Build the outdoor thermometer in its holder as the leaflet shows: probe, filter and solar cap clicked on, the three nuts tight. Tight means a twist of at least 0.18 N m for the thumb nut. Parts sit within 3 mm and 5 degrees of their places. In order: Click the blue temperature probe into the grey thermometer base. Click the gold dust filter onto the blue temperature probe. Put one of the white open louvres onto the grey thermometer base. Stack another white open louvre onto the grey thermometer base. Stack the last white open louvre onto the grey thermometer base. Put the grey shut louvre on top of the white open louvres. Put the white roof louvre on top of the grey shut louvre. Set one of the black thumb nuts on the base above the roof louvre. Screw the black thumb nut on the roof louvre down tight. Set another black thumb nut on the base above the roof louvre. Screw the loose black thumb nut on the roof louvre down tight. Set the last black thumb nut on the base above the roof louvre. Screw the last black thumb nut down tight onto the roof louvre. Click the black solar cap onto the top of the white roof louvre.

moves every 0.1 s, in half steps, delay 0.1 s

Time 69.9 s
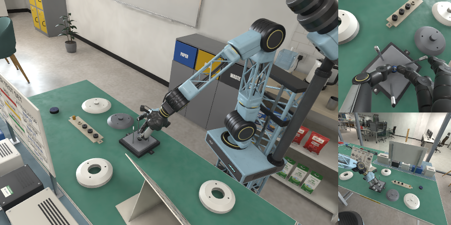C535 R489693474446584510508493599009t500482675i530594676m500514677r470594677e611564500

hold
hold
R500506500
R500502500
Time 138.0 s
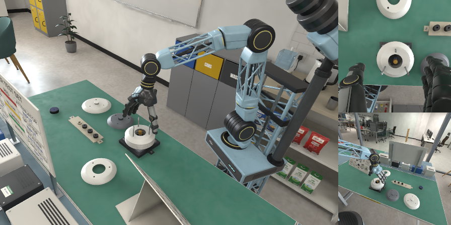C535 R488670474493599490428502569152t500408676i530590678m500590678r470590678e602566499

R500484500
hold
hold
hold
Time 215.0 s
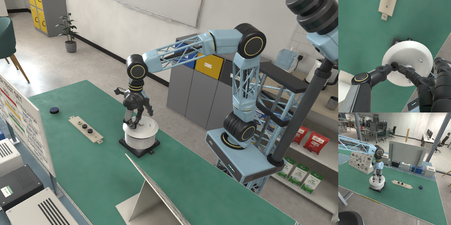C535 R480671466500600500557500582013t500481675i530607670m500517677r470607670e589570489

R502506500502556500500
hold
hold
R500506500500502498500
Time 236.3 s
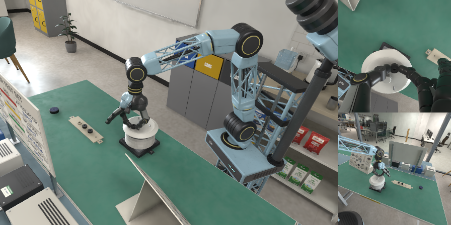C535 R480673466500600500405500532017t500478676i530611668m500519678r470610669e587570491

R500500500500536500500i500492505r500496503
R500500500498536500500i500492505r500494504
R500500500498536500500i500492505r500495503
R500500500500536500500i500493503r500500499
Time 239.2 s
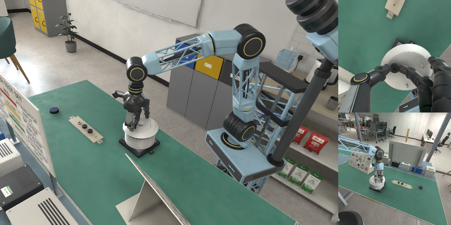C535 R480673466500600500535500594017t500479676i530595676m500519678r470595676e588570488

hold
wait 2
Rt500513495m500480492
Rt500499500m500499500
Rm500501500
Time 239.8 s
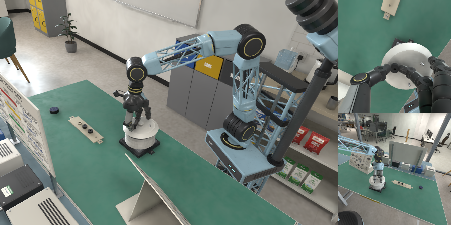C535 R480673466500600500538500592018t500478676i530595676m500519678r470595676e589570488

hold
Rt500500499
Rt500499500i500504498m500501500r500504498
Rt500495500i500511494m500505500r500511494
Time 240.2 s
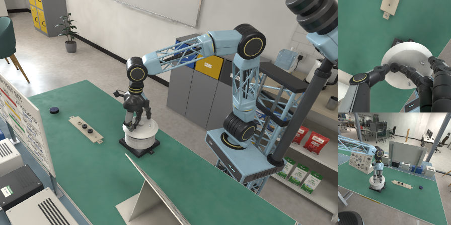C535 R480673466500600500539500592022t500476676i530595676m500521678r470595676e589570488

Rt500492500i500517491m500509500r500519489
Rt500493500i500516490m500509500r500520488
Ri500516489m500510501r500517488
Ri500513490m500506501r500511491
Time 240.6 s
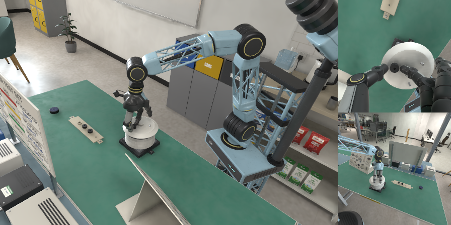C535 R480673466500600500539500592034t500469676i530612667m500526677r470615665e589570488

Ri500510492m500504501r500507494
hold
Rm500501501
R504494498
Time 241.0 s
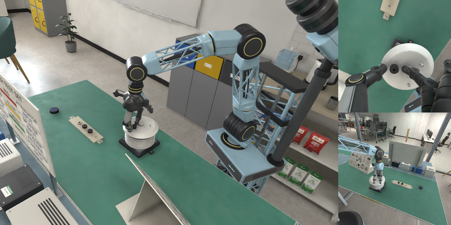C535 R480673466499600500538500592037t500468676i530624658m500529678r470624657e589570488

R504482498i500501499
R492468503498502504500
R473460512495500514500
R457468519494500529500
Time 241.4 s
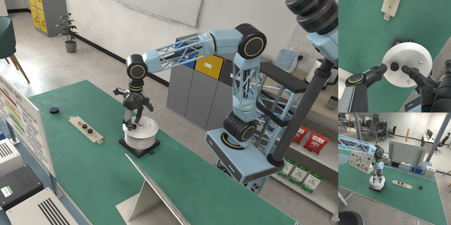C535 R478668467497600499539502592038t500468676i530624657m500529678r470624657e591569489

R453486522491500541500
R453498520490500547500
R453504520492502549500r500501500
R448510522494502549500
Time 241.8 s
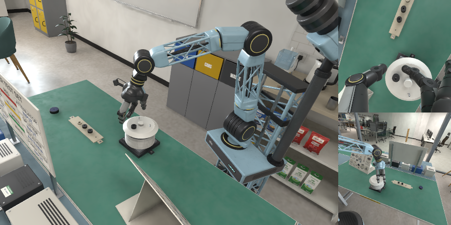C535 R467666471468595493535519592038t500468676i530625657m500529678r470624657e600567495

R436514525494502547500
R416522532497502536500
R398530536502502520500
R393536538504502504500
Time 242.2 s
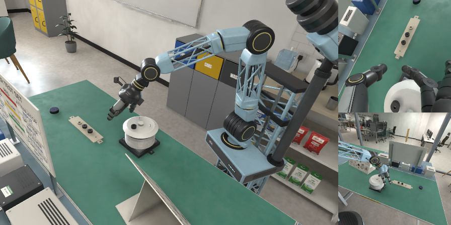C535 R451669477443582491529530591038t500468676i530625657m500529678r470624658e593568494

R402540535505502490500
R418540528506500475500
R435538519507500463500e380552481
R451536514507500457500e381558497
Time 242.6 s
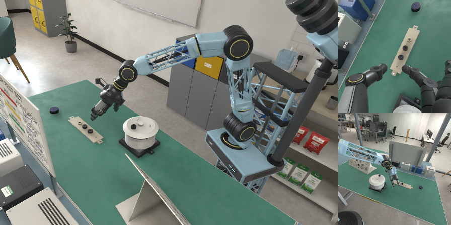C535 R431677483455589495533522592038t500468676i530625657m500529678r470623658e568577488

R463534513505500456500e384562511
R467536511505500458500e387568517
R473542508503500462500e394574510
R478546506501500466500e408574501
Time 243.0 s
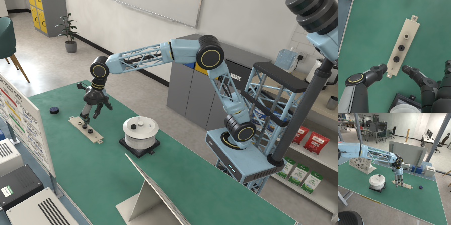C535 R424685486485599499538507592038t500468676i530625657m500529678r470623658e544592490

R488544503502500478500e438554499
R494534502501500490500e468530498
R500514500
hold
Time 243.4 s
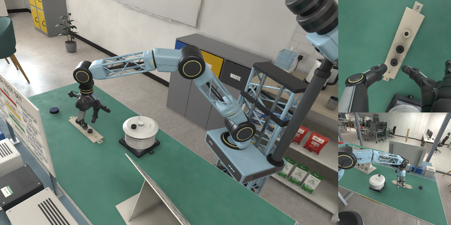C535 R422693487500600500539500592038t500468676i530625657m500529678r470623658e536600489

hold
hold
hold
R504510498500500498500
R506522498
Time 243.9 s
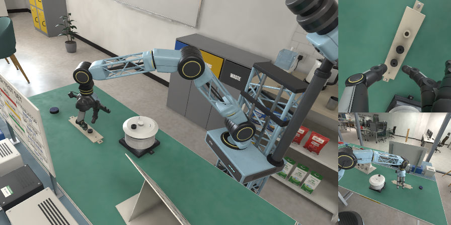C535 R422694487500600500539500592038t500468676i530625657m500529678r470623658e535600489

R502532498
R500534500
R500530500
R502522500
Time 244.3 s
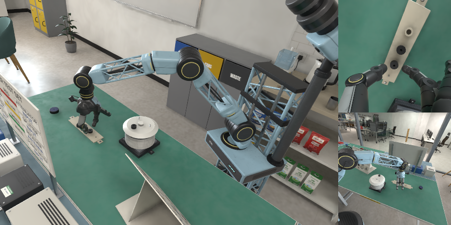C535 R422701486500600500539500592038t500468676i530625657m500529678r470623658e534601489

R502512500
hold
hold
hold
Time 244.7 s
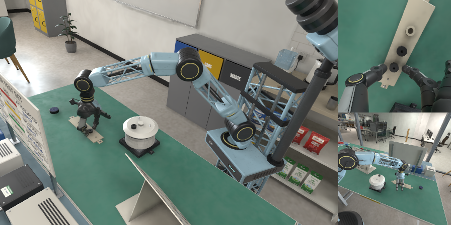C535 R423703486500600500539500592038t500468676i530625657m500529678r470623658e534602489

hold
R498498500500498500500t500503500m500496500
Rt500507500m500492500
Rt500510500m500489500
R500500502t500510500m500494500
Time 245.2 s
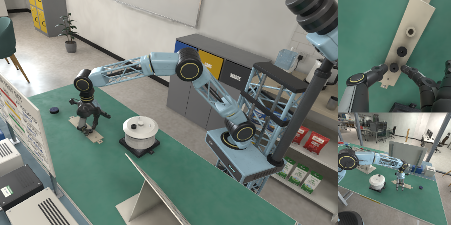C535 R422703486500600500538500592026t500473676i530625657m500523678r470623658e534602489

Rt500505500m500495500
Rt500501499m500496498
Rt500504498i500496504m500490496r500499501
R500500500t500508496i500493506m500485494r500495504
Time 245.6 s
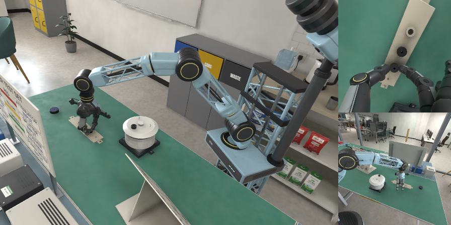C535 R422703487500600500538500592020t500476676i530624657m500519678r470623658e534602489

R500490500t500510497i500493506r500491507
R502476500500498502500i500492506m500486495r500491507
R504454500500490502500t500509497i500492506r500492506
R508436497500478500500i500492506r500492505
